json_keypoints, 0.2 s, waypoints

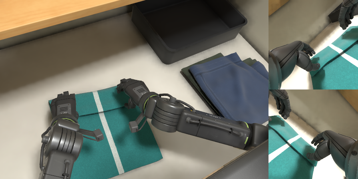R 445 -38 64, 33 9 -94, 94 -1 33, 35, tips 13 17 104, 17 64 105, 4 66 105, -11 65 102, -23 67 92. L 473 116 64, 29 -18 -94, -91 25 -33, 35, tips 13 -17 104, 18 -64 105, 3 -66 105, -10 -65 102, -23 -67 92. Base. Camera 129 202 737, 41 -36 -84, -49 -86 13
{"right": {"points": [404.8, -48.5, 176.5, 418.4, -37.5, 54.6, 470.7, -38.0, 73.0], "thumb": [12.9, 17.1, 104.0], "index": [17.4, 64.2, 105.1], "middle": [3.5, 66.1, 105.0], "ring": [-10.5, 64.9, 102.3], "little": [-23.4, 67.0, 91.8]}, "left": {"points": [437.7, 136.7, 176.3, 447.9, 122.5, 54.5, 498.0, 108.7, 72.7], "thumb": [13.0, -17.3, 104.0], "index": [17.7, -64.1, 104.8], "middle": [3.5, -65.8, 105.2], "ring": [-10.4, -65.0, 102.3], "little": [-23.4, -67.0, 91.9]}, "base": [0.0, 0.0, 0.000]}

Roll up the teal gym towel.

{"right": {"points": [410.9, -50.1, 140.5, 424.4, -39.1, 18.3, 478.4, -39.6, 37.7], "thumb": [12.9, 14.2, 104.0], "index": [17.4, 64.2, 106.1], "middle": [3.5, 64.5, 105.0], "ring": [-10.5, 64.4, 102.3], "little": [-23.4, 66.2, 91.8]}, "left": {"points": [446.1, 135.5, 139.8, 456.8, 121.8, 17.7, 508.4, 107.5, 37.2], "thumb": [13.0, -14.3, 105.0], "index": [17.7, -64.1, 105.8], "middle": [3.5, -64.2, 105.2], "ring": [-10.4, -64.5, 102.3], "little": [-23.4, -66.3, 91.9]}, "base": [1.0, -0.2, 0.000]}
